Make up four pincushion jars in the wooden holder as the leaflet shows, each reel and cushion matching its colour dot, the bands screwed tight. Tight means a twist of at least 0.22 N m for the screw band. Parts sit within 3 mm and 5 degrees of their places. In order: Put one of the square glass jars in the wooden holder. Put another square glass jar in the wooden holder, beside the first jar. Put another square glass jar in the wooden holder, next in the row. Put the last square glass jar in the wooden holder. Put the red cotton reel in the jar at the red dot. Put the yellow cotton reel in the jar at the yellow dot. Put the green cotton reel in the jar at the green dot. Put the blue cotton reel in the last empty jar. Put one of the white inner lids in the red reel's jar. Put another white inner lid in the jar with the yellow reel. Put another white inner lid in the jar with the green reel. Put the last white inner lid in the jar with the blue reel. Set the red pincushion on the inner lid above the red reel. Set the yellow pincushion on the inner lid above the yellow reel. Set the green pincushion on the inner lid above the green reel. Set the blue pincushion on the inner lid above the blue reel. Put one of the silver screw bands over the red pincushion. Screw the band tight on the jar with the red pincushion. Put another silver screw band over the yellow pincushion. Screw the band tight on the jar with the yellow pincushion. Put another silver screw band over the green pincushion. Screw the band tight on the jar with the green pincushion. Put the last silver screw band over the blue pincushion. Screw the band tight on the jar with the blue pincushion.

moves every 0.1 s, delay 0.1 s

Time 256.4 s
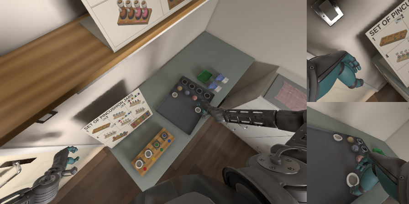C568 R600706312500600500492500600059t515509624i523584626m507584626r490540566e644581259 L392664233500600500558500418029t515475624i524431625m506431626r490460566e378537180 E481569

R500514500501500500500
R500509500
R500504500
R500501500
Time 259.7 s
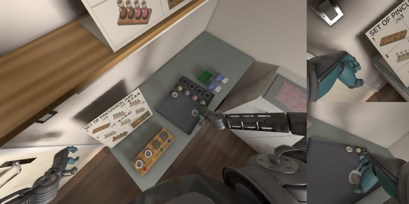C568 R581688298500600500482500598044t515515625i524575626m506574625r490541561e647573257 L392664233500600500558500418029t515475624i524431625m506431626r490460566e378537180 E481569

R456497467500495500500
R456499467500495500500e490529509
R456500466500495500500
R456500467500495500500
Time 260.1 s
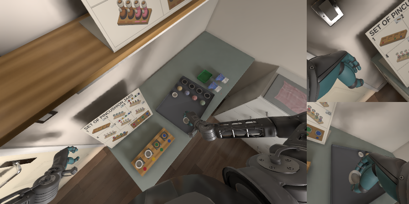C569 R562686284500600501475499597044t515515625i524575626m506574625r490541561e644583259 L392664233500600500558500418029t515475624i524431625m506431626r490460566e378537180 E481569

R457502466499496500500
R456501467499496500500
R456500467500495500500e473543504
R456500467500495500500e470542503
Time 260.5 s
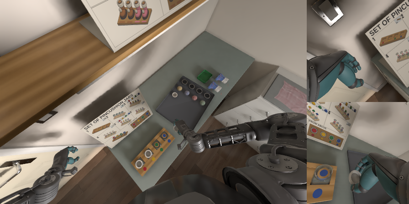C568 R543686269500600500469500595044t515515625i524575626m506574625r490541561e636601261 L392664233500600500558500418029t515475624i524431625m506431626r490460566e377537180 E481569

R457501467500495500500e466542499
R457502467500495500500e464541496
R457502467500496500500e461539493
R460503469500496500500e461535491
